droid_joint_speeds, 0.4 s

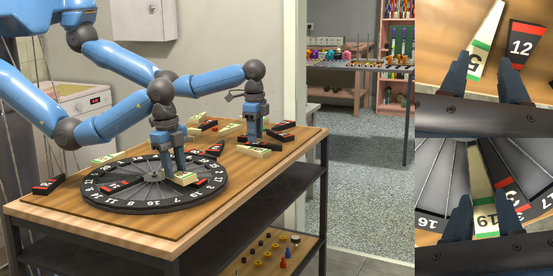R joints -13 44 76 0 -114 32, 660 -75 78, 10 3 -99, 31 95 6, 33. L joints 10 58 48 0 -106 -7, 711 325 70, -1 1 -100, -5 100 1, 40. Torso joints 620. Base. Camera 1437 -1160 569, -50 82 -29, 86 51 -5

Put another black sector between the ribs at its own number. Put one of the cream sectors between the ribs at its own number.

[0.00, 0.00, -0.02, -0.01, 0.01, 0.00, 0.74, 0.19, 0.18, -0.49, 0.03, 0.31, -0.16, 0.57, 0.000, 0.000, 0.000, 0.000]
